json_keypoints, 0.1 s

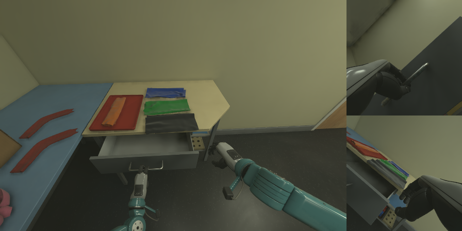R 443 -160 863, 34 20 -92, 91 15 37, 20, tips 15 29 124, 21 64 125, 4 64 125. L 467 135 713, 87 3 -50, -50 -2 -87, 0, tips 15 -45 122, 22 -53 124, 3 -49 123. Base. Head 0 41. Camera 171 0 1326, 75 0 -66, 0 -100 0
{"right": {"points": [401.7, -184.0, 973.1, 424.4, -163.3, 855.4, 461.3, -157.1, 870.5], "thumb": [15.2, 29.0, 124.0], "index": [20.9, 64.3, 125.3], "middle": [4.3, 64.3, 125.2]}, "left": {"points": [363.4, 131.3, 772.7, 462.4, 134.8, 704.2, 472.4, 135.2, 721.6], "thumb": [15.2, -44.7, 122.4], "index": [21.6, -52.6, 124.1], "middle": [3.5, -49.3, 122.5]}, "base": [0.0, 0.0, 0.000], "head": [0.000, 0.720]}

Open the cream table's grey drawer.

{"right": {"points": [400.9, -184.2, 973.4, 423.8, -163.4, 855.7, 460.7, -157.3, 870.9], "index": [21.0, 64.7, 125.7], "middle": [4.3, 64.1, 125.1]}, "left": {"points": [355.6, 130.3, 776.3, 454.9, 133.8, 708.2, 464.8, 134.2, 725.7], "thumb": [19.7, -73.1, 105.6], "index": [19.1, -33.5, 113.6], "middle": [4.9, -43.6, 118.7]}}
